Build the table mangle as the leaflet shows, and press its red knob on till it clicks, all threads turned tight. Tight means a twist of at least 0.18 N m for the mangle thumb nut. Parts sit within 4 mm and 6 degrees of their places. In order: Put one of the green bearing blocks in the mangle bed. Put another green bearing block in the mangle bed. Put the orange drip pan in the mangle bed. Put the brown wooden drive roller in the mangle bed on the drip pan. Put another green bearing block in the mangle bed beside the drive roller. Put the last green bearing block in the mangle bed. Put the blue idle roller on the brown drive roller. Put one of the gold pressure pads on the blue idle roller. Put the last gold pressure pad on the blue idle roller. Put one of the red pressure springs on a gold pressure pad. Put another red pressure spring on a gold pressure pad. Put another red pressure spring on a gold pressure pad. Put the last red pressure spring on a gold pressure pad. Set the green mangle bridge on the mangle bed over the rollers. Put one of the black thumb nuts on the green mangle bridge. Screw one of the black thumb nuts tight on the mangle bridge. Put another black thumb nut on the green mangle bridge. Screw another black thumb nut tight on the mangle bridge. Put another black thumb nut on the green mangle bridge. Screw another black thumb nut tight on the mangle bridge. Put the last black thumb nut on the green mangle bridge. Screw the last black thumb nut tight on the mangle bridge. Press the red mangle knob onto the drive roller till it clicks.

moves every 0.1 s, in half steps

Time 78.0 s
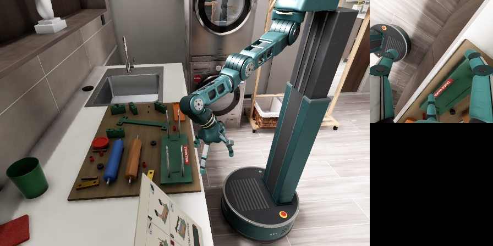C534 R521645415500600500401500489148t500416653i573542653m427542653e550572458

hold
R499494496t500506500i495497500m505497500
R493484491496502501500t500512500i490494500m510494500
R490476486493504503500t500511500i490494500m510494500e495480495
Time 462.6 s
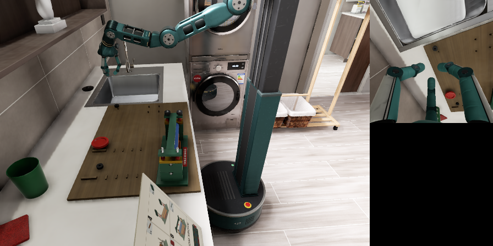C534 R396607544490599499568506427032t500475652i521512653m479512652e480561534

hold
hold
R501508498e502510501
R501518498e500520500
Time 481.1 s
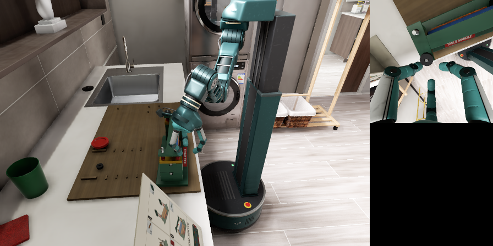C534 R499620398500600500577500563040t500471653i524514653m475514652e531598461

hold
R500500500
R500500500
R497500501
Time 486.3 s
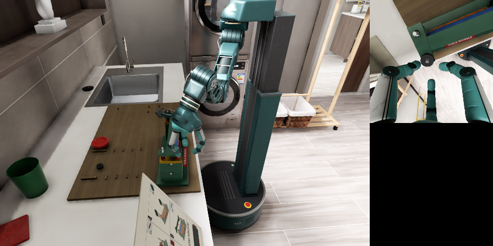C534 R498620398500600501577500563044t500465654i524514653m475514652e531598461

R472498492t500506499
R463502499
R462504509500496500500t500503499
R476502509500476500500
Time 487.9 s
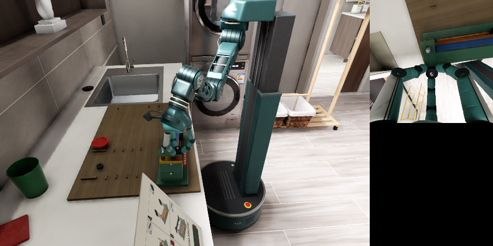C534 R490621398499600500563500578023t500481653i517510653m481511653e525597464

Rt500501500i498499499m501500500
Rt500510495i486492492m513493493
Rt500517490i476486485m522487486
Rt500518490i475486484m523487486
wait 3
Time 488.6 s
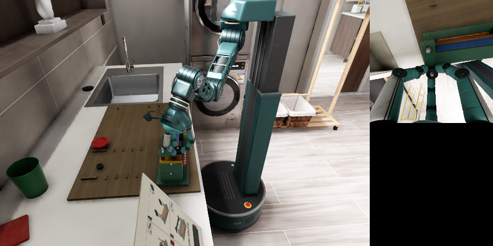C534 R490621398499600500563500578019t500483652i516509652m483510651e525597464

R499498502498506499500
R501498503498534499500
R502498501500562500500
R502498501501576498500
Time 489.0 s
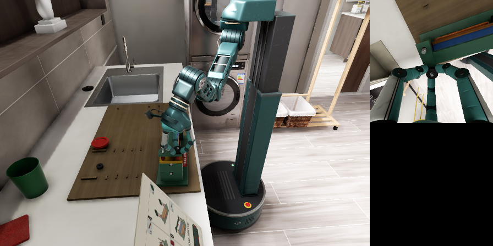C534 R490621398500600500579500561019t500483652i516509652m483510652e526596462

R502498501500580500500t500519490i473484482m525486484
R503498499500582500500t500522488i470483479m528485481
R503498499500580500500t500524486i468481476m530483478
R501498498500568500500
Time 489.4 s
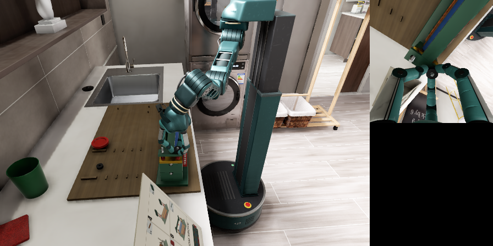C534 R490621399500600500600500507019t500484651i516509652m484509651e529586458

R501498498501554503500m530484479
R502498497500548500500m530484479
R502498497500536500500
R501498498500518500500
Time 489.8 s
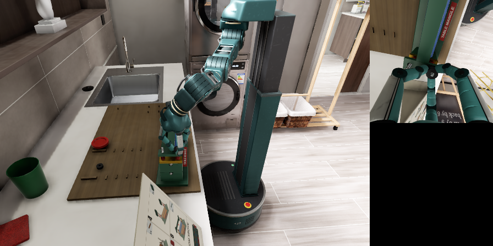C534 R490621399500600501596500473019t500484651i516509652m484509651e529571455

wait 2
Rt500518490i475485483m524487485
Rt500506497i491495496m509495496
Rt500499500i501500500m499500500
Rt500499500
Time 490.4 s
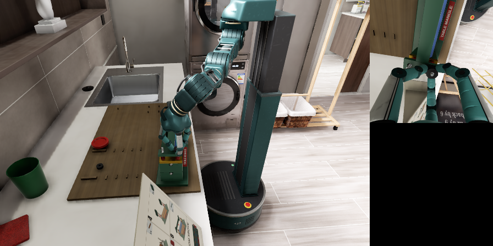C534 R490621399500600501596500471023t500482652i518510653m482510652e529569455

Rt500499500i501500500m499501500
Rt500498499i501500499m498501499
Rt500497499i502501499m497502500
Ri502501499m498501500
hold
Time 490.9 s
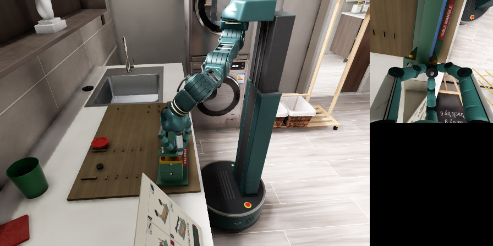C534 R491621398500600500596500471029t500478651i520512652m480512652e529569455

Rt500498500i502501500
R499500502500498500500t500498501m499501501
R499500502500482500500t500498501
R500500500500464500500
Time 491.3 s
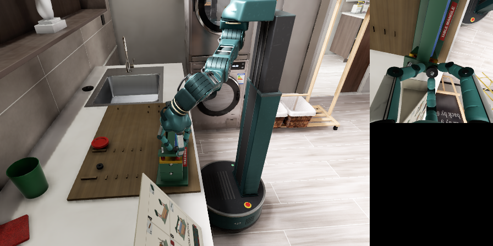C534 R490621399500600500598500480032t500476652i521512652m479512652e529573456

R500502500500456500500
R500500500500454500500
R500500500500444500500
R500500500498422499500
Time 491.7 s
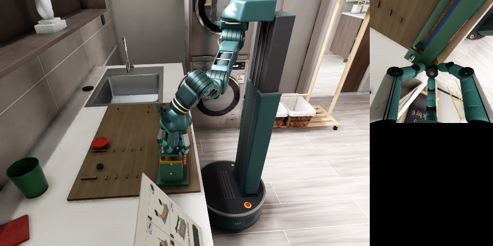C534 R491621398500600500598500519032t500476652i521512652m479512652e529587458

R499500502498402499500
R499500502500394500500
R499500502500410500500
R499500502500450500500
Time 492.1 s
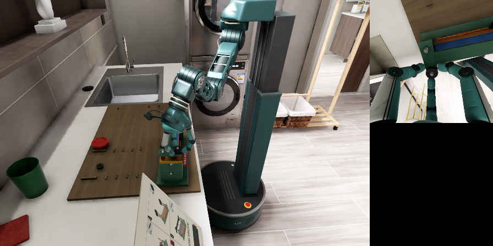C534 R490621399500600500564500576032t500476652i521512652m479512652e525597463

hold
R501498498
hold
hold
R499500502500500500500t500504500i497498500m504498500
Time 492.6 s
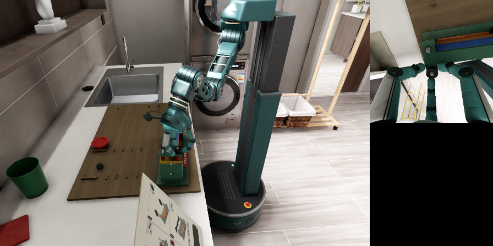C534 R491621398500600500563500578032t500476652i521512652m479512652e525597464

hold
Rt500504500i497498500m504497500
Rt500504501i496498501m500500499
R500500500t500504500m500500499
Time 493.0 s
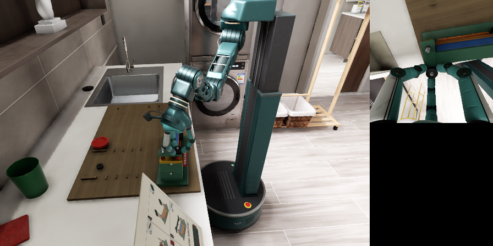C534 R491621398500600500563500578025t500481652i518511653m481511653e525597464

Rt500505500i501500500
Rt500507497i490494495m510494496
Rt500516491i478487486m523487487
Rt500522487i471483480m529483481
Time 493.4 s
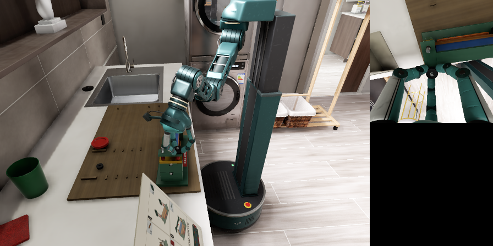C534 R490621398500600500563500578021t500484652i517510652m482510652e525597464

Rt500517490i476487485m523487486
Rt500517491i477487486
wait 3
R500498500500510500500
R500498500500536500500
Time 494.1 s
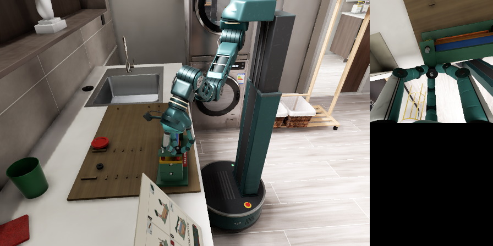C534 R491621398500600500567500574020t500484652i516509652m483510652e525597463

R500498500500560500500
R500498500500570500500t500519489i474486483m525486484
R501498503500570500500t500521488i471484480m527485482
R501498503499570502500t500523486i468482476m530484479
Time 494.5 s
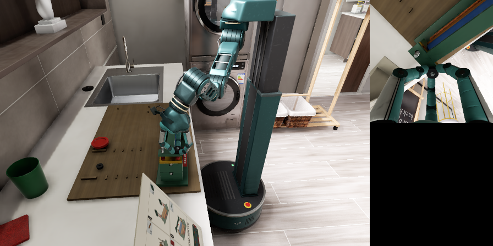C534 R490621398500600500594500533019t500485651i517510652m484509651e528593460

R501498503501560503500m529484479
R502498501502534501500
Ri468482477m529484480
hold
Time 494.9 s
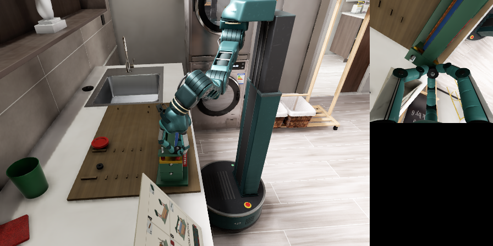C534 R490621398500600501599500513018t500485651i517510652m485509651e529587458

hold
R503498502500524500500
R502498504500548500500m529485480
R502498501500554500500m529485480
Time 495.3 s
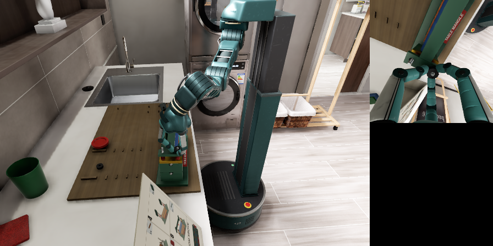C534 R490621398500600501600500493018t500485651i517510652m485509651e529583457

R502498501500552500500m528485480
R503498502497538501500i467482476m528486481
R503498502499518502500m528486481
R504498500500506500500m528486481
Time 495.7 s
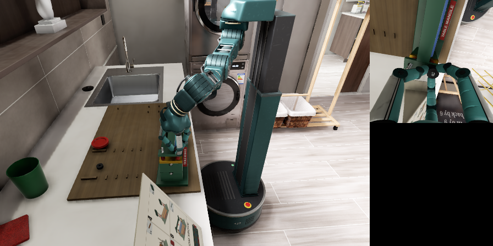C534 R490621398500600501596500472018t500485651i517510652m485509651e529571455

Rm528486481
Rt500521487i468482477m527487482
Rt500511495i483491492m514493493
Rt500499500i499500500m501500500
Ri501500500m499500500
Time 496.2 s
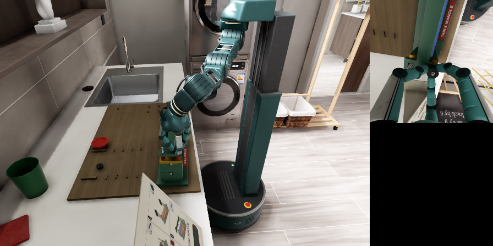C534 R490621398500600500596500471021t500483652i519511653m484509652e529570455

Rt500499499i501501499m499501499
Rt500499499i501501499m499501499
Rt500498500i502501500m498501500
Rt500498499i502501500m497502500
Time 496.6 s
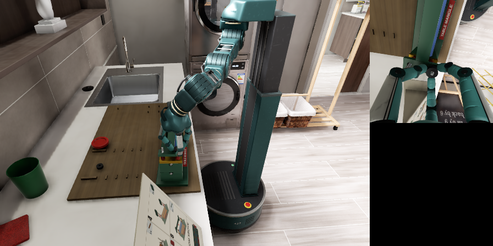C534 R491621398500600500596500471026t500480652i520512652m482510651e529570455

Rm499501500
hold
R497500501
R497500501500490500500
R499498502500472500500t500499501
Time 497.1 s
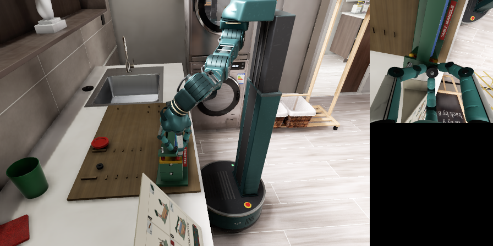C534 R490621398500600500597500477028t500479651i521512652m481511651e529572455

R501500503500458500500t500497501m499501501
R499500502500454500500t500497501m498501501
R500500500500452500500t500498501m498501501
R501500498500432500500
